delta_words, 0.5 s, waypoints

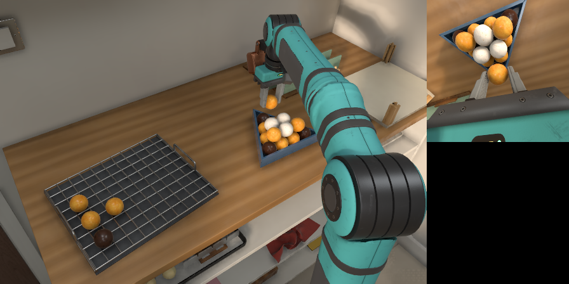R 187 652 874, 0 100 0, -90 0 -44, 42. Camera 781, 1 69 73, 100 -2 0

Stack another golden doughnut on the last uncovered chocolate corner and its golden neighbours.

R right 8 down 8 away 8 tipaway 0 close 1
